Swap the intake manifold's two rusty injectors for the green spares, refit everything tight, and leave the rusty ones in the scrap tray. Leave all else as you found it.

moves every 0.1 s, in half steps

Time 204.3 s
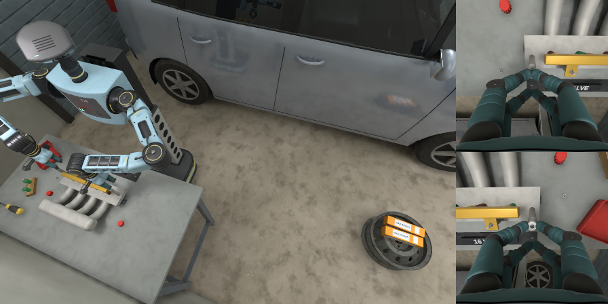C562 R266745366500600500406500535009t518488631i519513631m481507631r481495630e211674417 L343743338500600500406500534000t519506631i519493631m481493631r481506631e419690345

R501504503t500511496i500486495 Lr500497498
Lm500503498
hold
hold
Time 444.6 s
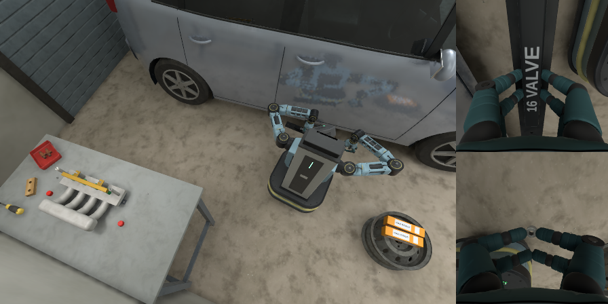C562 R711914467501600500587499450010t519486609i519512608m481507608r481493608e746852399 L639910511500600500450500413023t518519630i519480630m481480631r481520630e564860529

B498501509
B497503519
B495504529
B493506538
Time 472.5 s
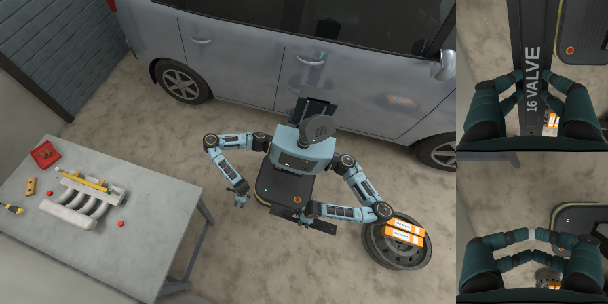C562 R498833343500600500534500594002t519491609i519509608m481506608r481494608e457773408 L584829314500600500533500594023t518520630i519480630m481480630r481520630e660779310

R499454502e498454499 L502452501e498456499
R499446502e500448500 L501444503e498448499
R501448503e500448500 L501446503e498448499
R502448501e501448498 L501446503e498448499
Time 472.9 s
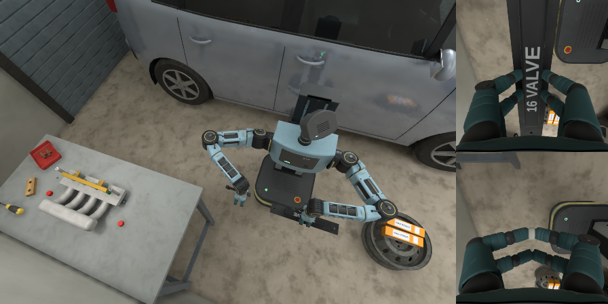C562 R498825343500600500534501594002t519491609i519509608m481506608r481494608e457765408 L584820314500600500533500594023t518520630i519480630m481480630r481520630e660771310

R502452501e499452497 L500452500e500454500
R502454501t500504497i500495498e499450497 L500454500e500452500
R502460501e499452497 L502460501e500454500
R502468501e499460497 L502468501e500460500
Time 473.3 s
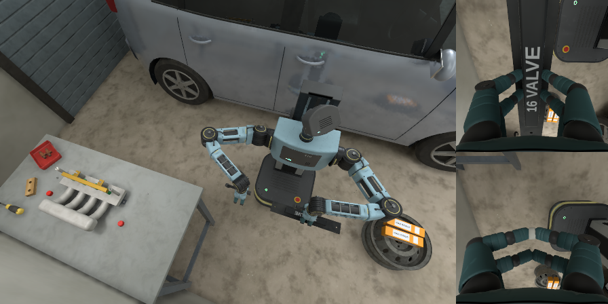C562 R498818343500600500534500594002t519491608i519510609m481506608r481494608e457757407 L584813313500600500533500594023t518520630i519480630m481480630r481520630e660763310

R502476501e499472497 L502476501e499472502
R502482501e501480498 L502482501
Re500490500
Lt501480493i499535478m499535479r499465478
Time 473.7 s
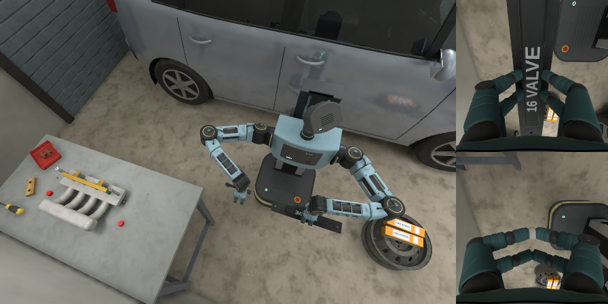C562 R498815343500600500534500594002t519491608i519510609m481506608r481494608e457753407 L584810313500600500533500594023t518520630i519480630m481480630r481520630e660760310

hold
hold
hold
R499496502 L501494503t500479492i499534479m499534481r499464478
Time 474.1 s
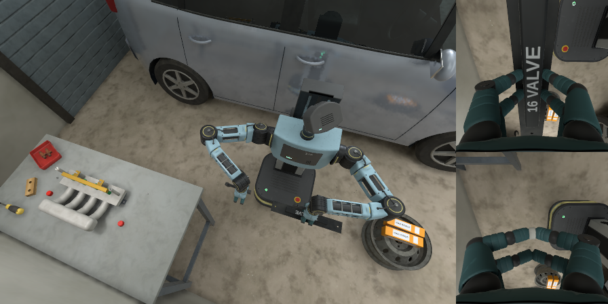C562 R498814343500600500534500594002t519491608i519510609m481506608r481494608e457753407 L584810313500600500533500594023t519521631i519481630m481481630r481521630e660759310

R499490502e501492498 L501488503e498490499
R502480501t500503499i500494496e499482497 L502480501e498480499
R502470501e499470497 L502470501e500470500
R502460501e499460497 L502460501e500462500
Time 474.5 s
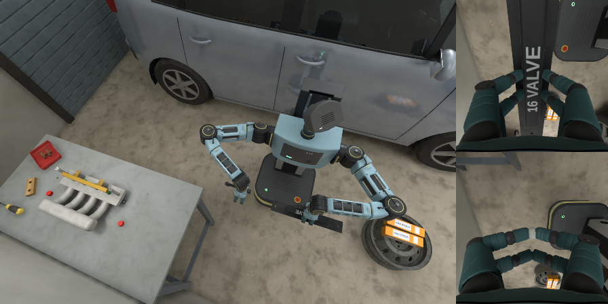C562 R498812343500600500534500594002t519491609i519509609m481506608r481494608e457751407 L584807313500600500533500594023t519521631i519481630m481481630r481521630e660757310

R502452501e501452498 L502450501e500452500
R502442501e500450500 L502442501e498448499
R502434501e500446500 L502434501e498444499
R501434503e500442500 L501434503e498442499
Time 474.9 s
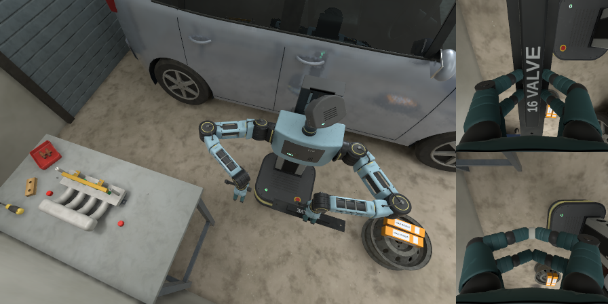C562 R498803343500600499534501594002t519491609i519509609m481506608r481494608e457742407 L584798313500600500533500594023t519521631i519481630m481481630r481521630e660748310

R501438503e501440498 L499436502e498440499
R502440501e501442498 L500438500e498442499
R502448501e499448497 L500448500e500450500
R502448501e499448497 L502448501e500450500
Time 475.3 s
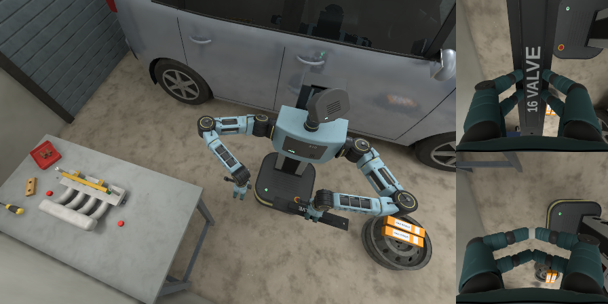C562 R498793343500600500534500594002t519491609i519509609m481506608r481494608e457733408 L584788313500600500533500594023t519521631i519481630m481481630r481521630e660739310

R500444500e499444497 L502444501e498444499
R501440503e501442498 L502440501e500442500
R501442503e501446498 L501442503e500444500
R501450503e501450498 L501448503e500450500
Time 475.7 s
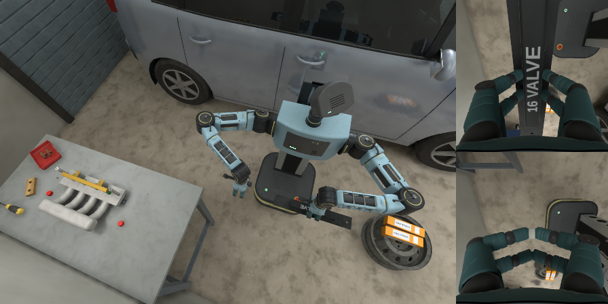C562 R498783343500600500534500594002t519491609i519509609m481506608r481494608e457724408 L584779313500600500533500594023t519521631i519481630m481481630r481521630e660730310

R502452501e499454497 L502450501e498454499
R500452500e499450497 L502450501e500452500
R502446501e499446497 L502446501e500446500
R502442501e501442498 L501442503e498442499
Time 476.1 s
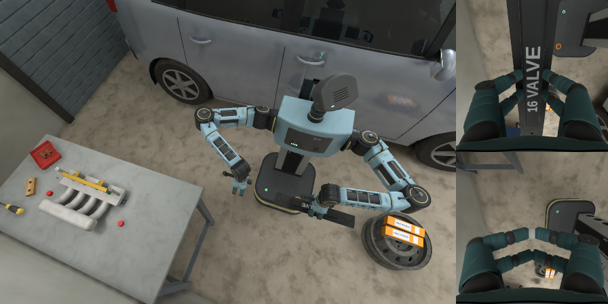C562 R498775343500600500534500594002t519491609i519509609m481506608r481494608e457715408 L584770313500600500533500594023t519521631i519481630m481481630r481521630e660721310

R502446501e501448498 L501446503e498448499
R502452501e501454498 L502452501e498456499
R501458503e499460497 L502458501e500460500
R501452503e499454497 L502452501e500454500
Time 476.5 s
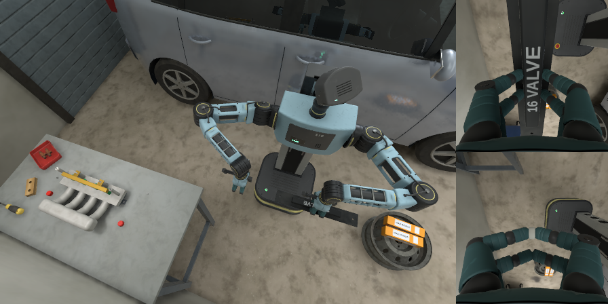C562 R498767343500600500534500594002t519491609i519509609m481506608r481494608e457707408 L584762313500600500533500594023t519521631i519481630m481481630r481521630e660713310

R501446503e499448497 L502446501e500448500
R502440501e500440496 L501440503e498440499
R502440501e499440497 L501440503e498442499
R502440501e501440498 L502440501e498442499
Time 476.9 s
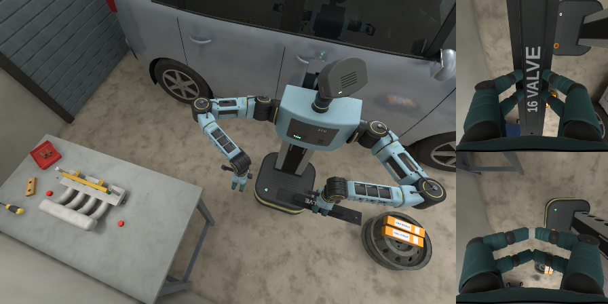C562 R498758343500600500534500594002t519491609i519509609m481506608r481494608e457698408 L584753314500600500533500594023t519521631i519481630m481481630r481521630e660704310

R502446501e501446498 L502446501e500448500
R502452501e501454498 L502452501e498452499
R501458503e499460497 L502456501e500458500
R501452503e499454497 L502450501e500454500
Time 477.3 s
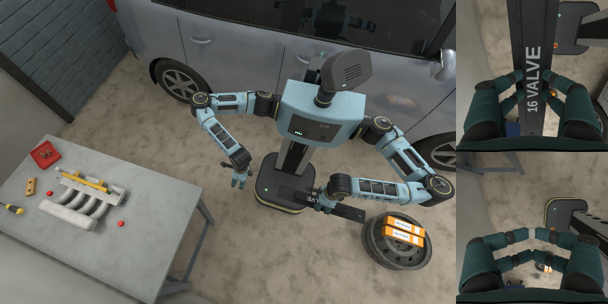C562 R498749343500600500534500594002t519491609i519509609m481506608r481494608e457690408 L584745313500600500533500594023t519521631i519481630m481481630r481521630e660696310

R501446503e499446497 L501446503e500448500
R502442501e499442497 L501442503e500444500
R502444501e499442497 L502444504e500442500
R502452501e499442497 L502450501e500444500
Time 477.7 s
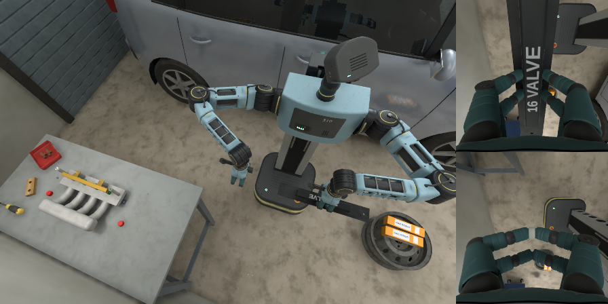C562 R498740343500600500534500594002t519491609i519509609m481506608r481494608e457680408 L584736313500600500533500594023t519521631i519481630m481481630r481521630e660686310

R502460501e499450497 L502458501e500452500
R502470501e499464497 L502468501e502466501
R501478503e501478498 L502478504e501480498
R501488503
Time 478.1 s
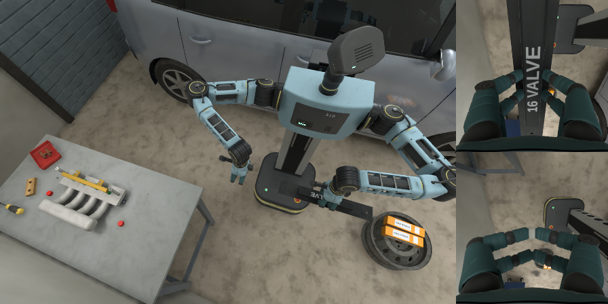C562 R498735343500600500534500594002t519491609i519509609m481506608r481494608e457674407 L584730313500600500533500594023t519521631i519481630m481481630r481521630e660680310

hold
L502496501
Lt500478491i500534480m500533482r500463477
Rt500503498i500494495
hold
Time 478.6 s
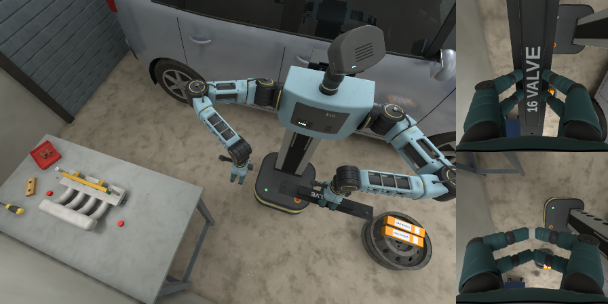C562 R498735343500600500534500594002t519491609i519509609m481506608r481494608e457673408 L584730313500600500533500594023t519520631i519481630m481481630r481520630e660680310

hold
B500498500
B501494500
R501498503 B501488500
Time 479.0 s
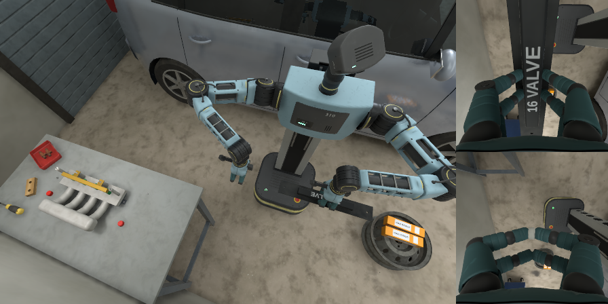C562 R498734343500600500534500594002t519491609i519509608m481506608r481494608e456673408 L583730314500600500533500594023t519520631i519481630m481481630r481520630e659680311

B502482500
B502476500
B503471500
B504466500
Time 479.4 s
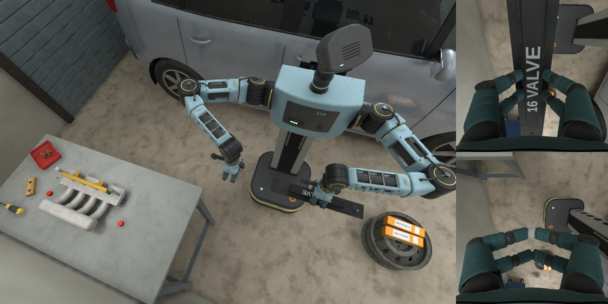C562 R488734346500600500534500594002t519491609i519509608m481506608r481494608e446673410 L574730316500600500533500594023t519520631i519481630m481481630r481520630e650680313

B504461500
B504456500
B505452500
B505448500
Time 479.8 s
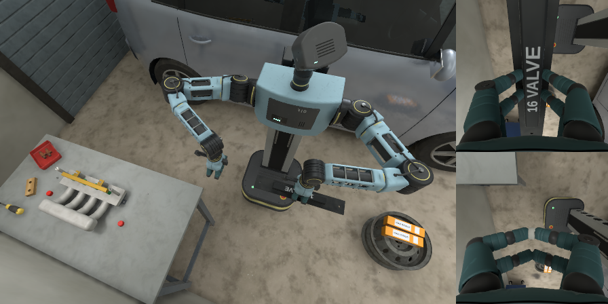C562 R470734350500600500534500594002t519491609i519509608m481506608r481494608e428673414 L555730320500600500533500594023t519520631i519481630m481481630r481520630e631680317

B505444500
B506441500
B507439500
B507436500
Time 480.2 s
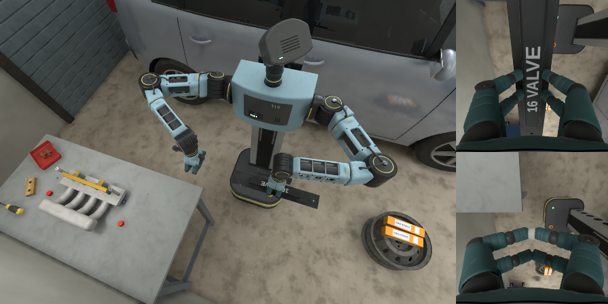C562 R445734356500600500534500594002t519491609i519509608m481506608r481494608e403673421 L530730327500600500533500594023t519520631i519481630m481481630r481520630e607680323

B507434500
B507432500
B507432500
B507431500
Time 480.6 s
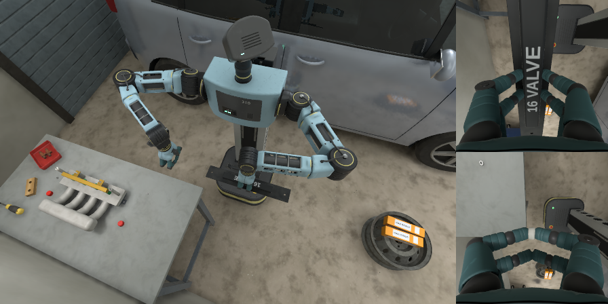C562 R416734363500600500534500594002t519491609i519509608m481506608r481494608e375673427 L502730333500600500533500594023t519520631i519481630m481481630r481520630e578679330

B507431500
B506432500
B506433500
B507434500
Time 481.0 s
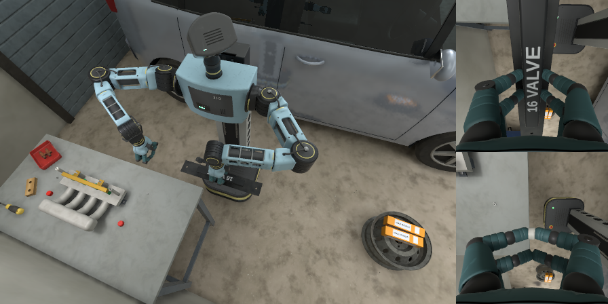C562 R387734370500600500534500594002t519491609i519509608m481506608r481494608e346673435 L472730341500600500533500594023t519520631i519481630m481481630r481520630e549679338

B507436500
B506439500
B506442500
B506445500
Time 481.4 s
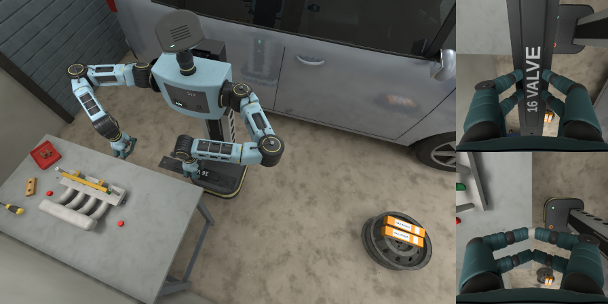C562 R360735377500600500534500594002t519491609i519509608m481506608r481494608e319673441 L446730347500600500533500594023t519520631i519481630m481481630r481520630e523679344

B505448500
B505452500
B504457500
B504462500
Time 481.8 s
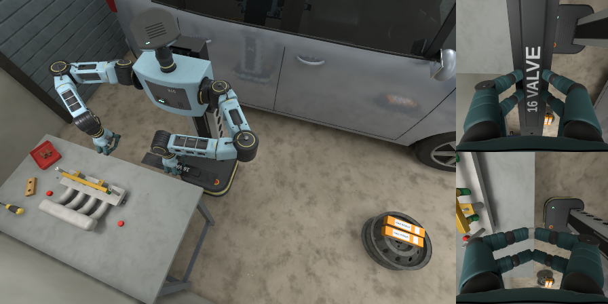C562 R340734382500600500534500594002t519491609i519509608m481506608r481494608e299673446 L425730352500600500533500594023t519520631i519481630m481481630r481520630e502679349

Ri500495497 B503466501
B503471501
B502477500
B502483499
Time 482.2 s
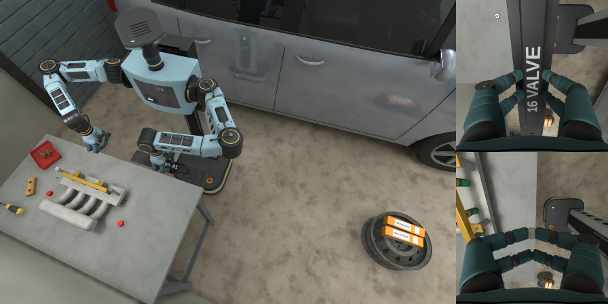C562 R327734385500600500534500594002t519491609i519509609m481506608r481494608e286673449 L413730355500600500533500594023t519520631i519481630m481481630r481520630e490679352

B501489500
B501494500
B502496500
B506491500
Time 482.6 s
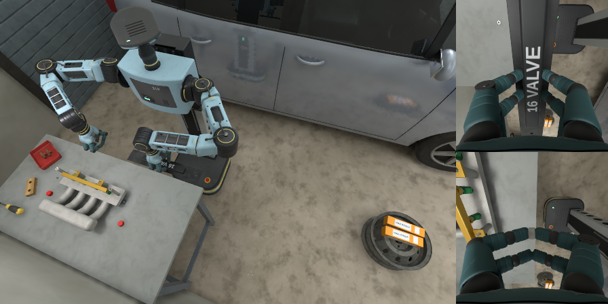C562 R324734385500600500534501594002t519491609i519509609m481506608r481494608e283673450 L410730356500600500533500594023t519520631i519481630m481481630r481520630e486680353

B512481501
B518470501
B523461500
B527454500
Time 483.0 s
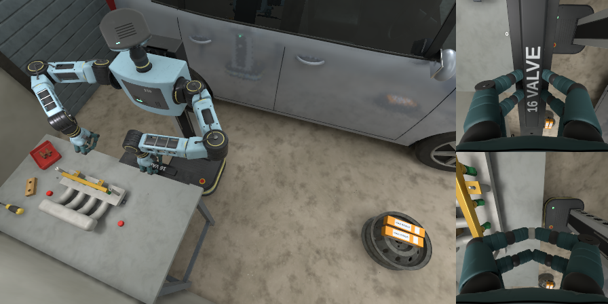C562 R311734382500600500534500594002t519491609i519509609m481506608r481494608e269673447 L397730353500600500533500594023t519520631i519481630m481481630r481520630e472680350

B530450501
B533446501
B534444501
B534444501
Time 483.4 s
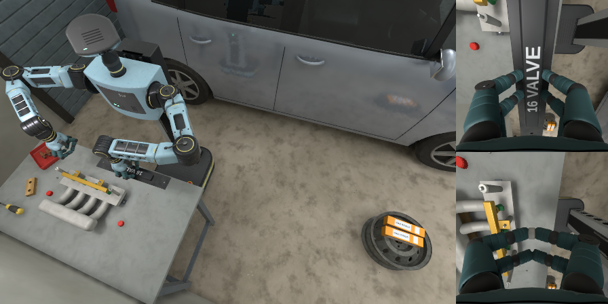C562 R285734377500600500533500594002t519491609i519509609m481506608r481494608e243673441 L370730347500600500533500595023t519520631i519481630m481481630r481520630e446680345

B533446501
Lt500477491i501533481m501533483 B531449500
B528454500
B524461501
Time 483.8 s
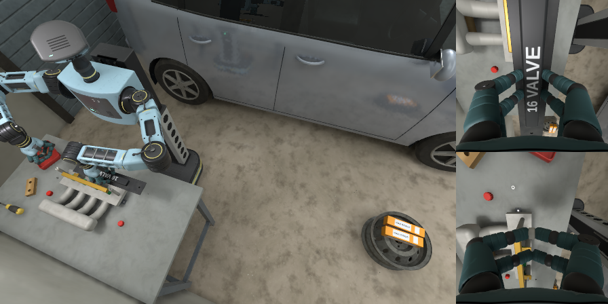C562 R258735371500600500533500594002t519491609i519509609m481506608r481494608e217673435 L344730342500600500532500595023t519520631i519481630m481481630r481520630e421679339

B519469501
B513478500
B507488500
hold
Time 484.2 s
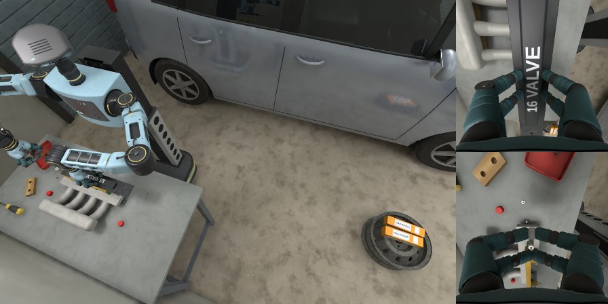C562 R247735368500600500533500594002t519491609i519509609m481506608r481494608e206673432 L332730339500600500532500595023t519520631i519481630m481481630r481520630e410679337

hold
hold
hold
hold
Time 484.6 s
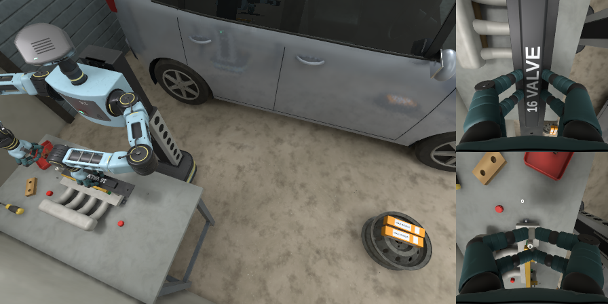C562 R248734369500600500533501594002t519491609i519509609m481506608r481494608e206673432 L334730339500600500532500595023t519520631i519481630m481481630r481520630e410679337

hold
hold
hold
R502508508 L499500516
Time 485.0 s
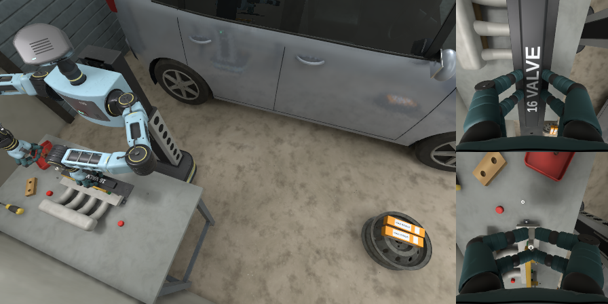C562 R247734368500600500533500594002t519491609i519509609m481506608r481494608e206673432 L333730339500600500532500595023t519520631i519481630m481481630r481520630e410679337

R500522514 L491502532
R498542525 L478504562500502500500
R499558535500502500500 L469506587
R501568540 L463508604
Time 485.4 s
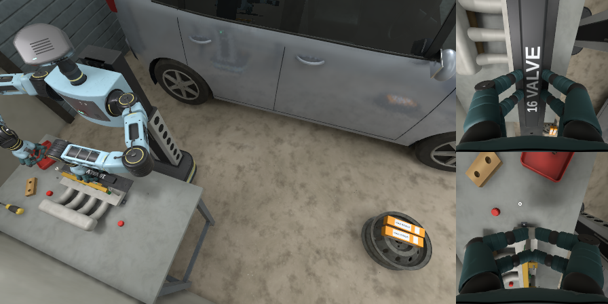C562 R247740371500600500533500594002t519491609i519509609m481506608r481494608e205676435 L330730347500600500533500594023t519520631i519481630m481481630r481520630e405680335

R501574543 L462510613500502500500
R505574541 L462520613
R508576540 L463536607502502501500
R516576538 L470560590
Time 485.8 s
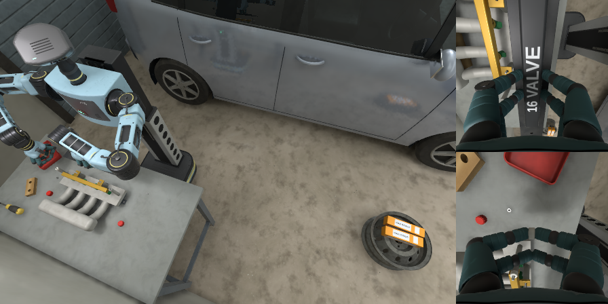C562 R247753378500600500534500594002t519491609i519509609m481506608r481494608e205680439 L323734366500600499534501594023t519520631i519481630m481481630r481520630e391681333

R522576537500502500500 L478582569
R526576533 L488600542
R532574532 L495614523
R534574528 L501620510
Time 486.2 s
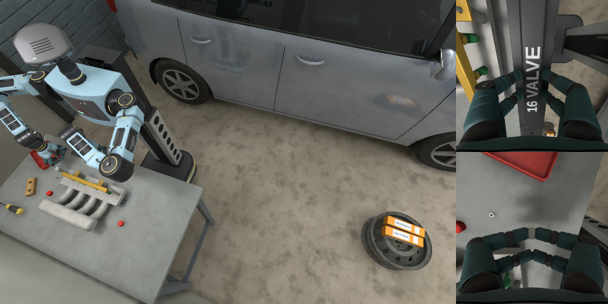C562 R251766384500600500535500594002t519491609i519509609m481506608r481494608e205684438 L319749374500600500534500594023t519520631i519481630m481481630r481520630e383689333

R534574528 L502624504
R532572527 L503618502
R529566525 L503610502
R523556519e503532483 L504588500
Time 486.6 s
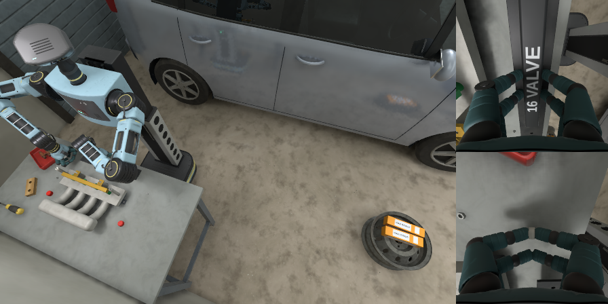C562 R256779388500600500535500594002t519491609i519509609m481506608r481494608e205688433 L319770375500600500534500594023t519520631i519481630m481481630r481520630e382698334

R516544512 L504566500
R507530507 L503542499
R503518502 L503524499
R502510501
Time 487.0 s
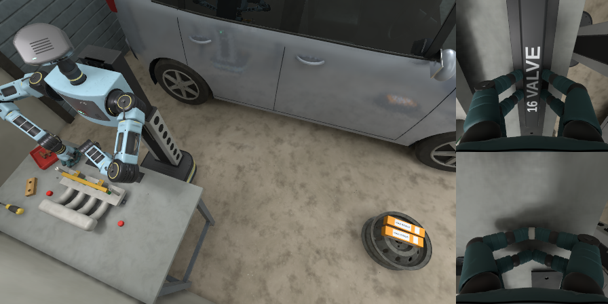C562 R257785390500600500535500594002t519491609i519509609m481506608r481494608e206692431 L319779375500600500534500594023t519520631i519481630m481481630r481520630e381703336

hold
L503500502
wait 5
R503498502
L503500502
hold
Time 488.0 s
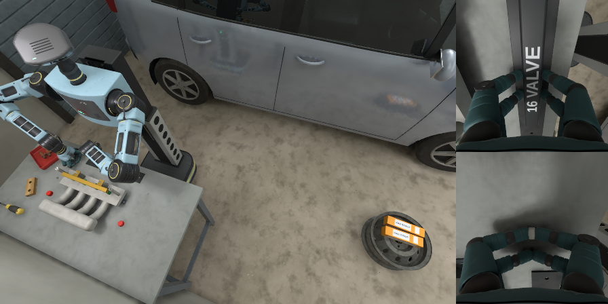C562 R257786390500600500535500594002t519491609i519509609m481506608r481494608e206692431 L320779375500600500534500594023t519520631i519481630m481481630r481520630e382703336

R503498502
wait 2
Rt500502499i500498499m500498499r500502499 Lt500488496i501518493m501518493r501480491
Rt500501500i500501500m500501500r500501500 Lt500501500i500501500m500501500r500501500
Rt500498500i500502500m500502500r500498500 Lt500502500i500498500m500498500r500502500
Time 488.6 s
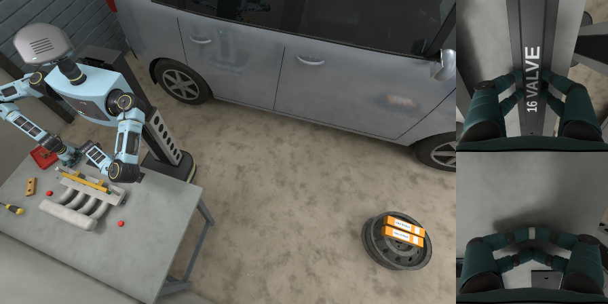C562 R258786390500600500535500594003t519491609i519510609m481507608r481494608e206692431 L320779375500600500534500594025t519521631i519479630m481480631r481521630e382703336

Rt500495500i500504500m500504500r500496500 Lt500504500i500497500m500496500r500504500
Rt500492499i500506499m500507500r500491500 Lt500507500i500494500m500493500r500506500
Rt500494500m500507501 Lt500507500i500493500m500493500r500507500
Rt500498500i500503500r500494501 Lt500504500i500495500r500504500
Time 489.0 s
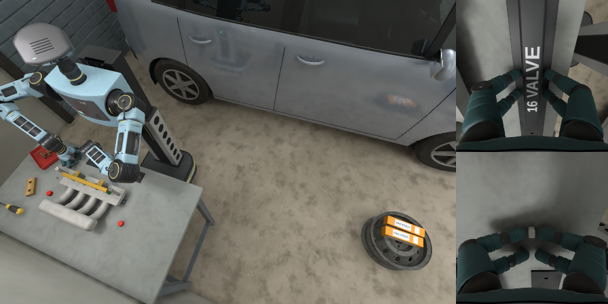C562 R258786390500600500535500594015t519484609i519515609m481513608r481487608e206692431 L320779375500600500534500594037t519528631i519474630m481474631r481527630e382703336

Rm500503501 Li500497501r500502501
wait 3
R502498501
R502494501 L502492501
R502490501 L503482499
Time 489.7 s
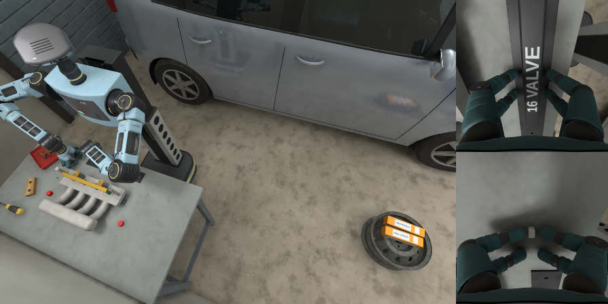C562 R258785390500600500535500594016t519484609i519517609m481516609r481484609e206692431 L320779375500600500534500594042t519529631i519471631m481471631r481529631e382703336

R502482501500496500500 L506462499500494500500
R502472504500490500500 L514436497500482500500
R502468508503472499500 L524408492500460500500
R501470513507446497500 L537386486500436500500
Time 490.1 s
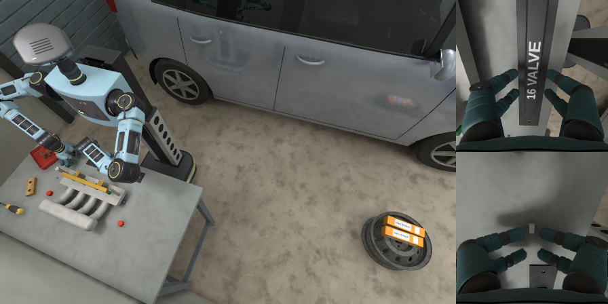C562 R257782390500600500529500596016t519484609i519517609m481516609r481484609e206691433 L321770374500600500525500597042t519529631i519471631m481471631r481529631e385699335

R500478519508418495500 L548376476500414500500e567442490
R500484523510396492500 L553376465500400500500e575442497
R499490528509382489500 L549388448501388498500
R500492531510374488500 L542406430501382498500
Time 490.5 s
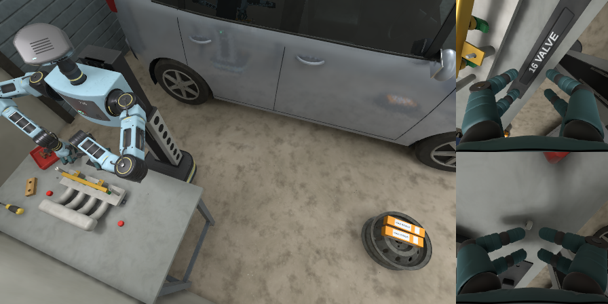C562 R257779394502600506475495597016t519484609i519517609m481516609r481484609e205689436 L329750369499600500472500596042t519529631i519471631m481471631r481529631e397690334

R498492529508374484500 L533430410501378498500t500495500i500505500m500504500r500495500
R498492529507376481500 L524452397501378498500
R498494525506392483500 L516470399501392498500m500504500r500496500
R499496521504414486500 L510482416499416497500t500494499i500510498m500509499r500490498
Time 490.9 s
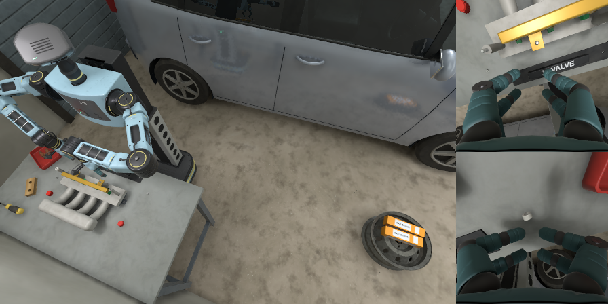C562 R257778399505599513418497557016t519484609i519517609m481516609r481484609e205688438 L334740353499600501417499556033t519524631i519475631m481474631r481525631e409686337

R499496513504442490500 L506490445498446499500t500500501i500502500m500500501r500499500
L504494472498472499500t500501500i500499500m500500501r500501500
hold
Lt500501500m500499500
